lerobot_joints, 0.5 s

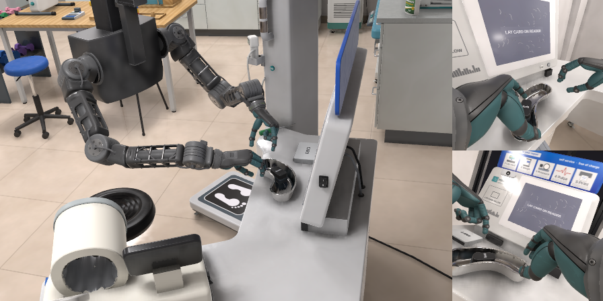R joints 47 20 -40 67 78 -35 -24, 729 -50 115, 26 51 -82, 72 46 51, 26, tips 15 26 124, 21 68 126, 4 67 125, -13 68 122. L joints 32 16 -24 96 27 -69 48, 647 88 122, 11 -52 -85, -99 -16 -4, 50, tips 15 -2 124, 15 -91 125, 6 -43 74, -10 -40 66. Torso joints 264. Base. Camera 1693 -1132 1039, -62 61 -50, 74 67 -9
{"right_j1.pos": 47.4, "right_j2.pos": 19.7, "right_j3.pos": -39.8, "right_j4.pos": 66.8, "right_j5.pos": 77.5, "right_j6.pos": -35.1, "right_j7.pos": -24.0, "right_grip.pos": 27, "right_thumb_x.pos": 15.4, "right_thumb_y.pos": 26.2, "right_thumb_z.pos": 124.3, "right_index_x.pos": 21.0, "right_index_y.pos": 67.7, "right_index_z.pos": 125.6, "right_middle_x.pos": 3.8, "right_middle_y.pos": 67.1, "right_middle_z.pos": 125.2, "right_ring_x.pos": -12.7, "right_ring_y.pos": 67.8, "right_ring_z.pos": 121.9, "left_j1.pos": 31.7, "left_j2.pos": 16.1, "left_j3.pos": -24.0, "left_j4.pos": 96.2, "left_j5.pos": 26.6, "left_j6.pos": -68.9, "left_j7.pos": 47.8, "left_grip.pos": 52, "left_thumb_x.pos": 14.7, "left_thumb_y.pos": -2.4, "left_thumb_z.pos": 124.4, "left_index_x.pos": 14.7, "left_index_y.pos": -91.2, "left_index_z.pos": 125.3, "left_middle_x.pos": 6.3, "left_middle_y.pos": -43.2, "left_middle_z.pos": 74.3, "left_ring_x.pos": -10.2, "left_ring_y.pos": -40.0, "left_ring_z.pos": 65.8, "t1.pos": 264.4, "forward.pos": 0.0, "left.pos": 0.0, "turn_left.pos": 0.0}

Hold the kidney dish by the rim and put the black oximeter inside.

{"right_j1.pos": 46.9, "right_j2.pos": 25.4, "right_j3.pos": -38.7, "right_j4.pos": 74.5, "right_j5.pos": 77.3, "right_j6.pos": -38.1, "right_j7.pos": -19.0, "right_grip.pos": 27, "right_thumb_x.pos": 15.3, "right_thumb_y.pos": 26.4, "right_thumb_z.pos": 124.3, "right_index_x.pos": 21.1, "right_index_y.pos": 67.2, "right_index_z.pos": 125.7, "right_middle_x.pos": 3.8, "right_middle_y.pos": 67.2, "right_middle_z.pos": 125.2, "right_ring_x.pos": -12.7, "right_ring_y.pos": 67.8, "right_ring_z.pos": 121.9, "left_j1.pos": 22.1, "left_j2.pos": 12.9, "left_j3.pos": -22.3, "left_j4.pos": 111.6, "left_j5.pos": 11.5, "left_j6.pos": -74.8, "left_j7.pos": 67.2, "left_grip.pos": 52, "left_thumb_x.pos": 14.8, "left_thumb_y.pos": -2.7, "left_thumb_z.pos": 124.5, "left_index_x.pos": 14.7, "left_index_y.pos": -91.2, "left_index_z.pos": 125.4, "left_middle_x.pos": 6.3, "left_middle_y.pos": -43.2, "left_middle_z.pos": 74.4, "left_ring_x.pos": -10.2, "left_ring_y.pos": -40.0, "left_ring_z.pos": 65.9, "t1.pos": 263.0, "forward.pos": 0.0, "left.pos": 0.0, "turn_left.pos": 0.0}
